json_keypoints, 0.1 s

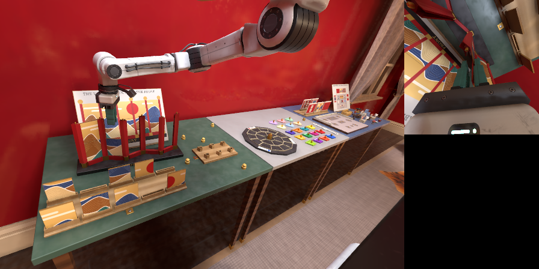R 749 371 208, 3 0 -100, -91 40 -3, 16. Base. Camera -22 456 570, 72 -51 -47, -52 -85 13
{"arm": {"points": [745.1, 370.8, 328.3, 765.4, 363.9, 208.9, 732.5, 378.5, 207.9]}, "base": [0.0, 0.0, 0.000]}

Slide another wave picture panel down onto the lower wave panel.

{"arm": {"points": [741.7, 374.1, 382.7, 761.1, 367.1, 263.1, 728.1, 381.6, 262.3]}, "base": [0.1, -0.1, 0.000]}
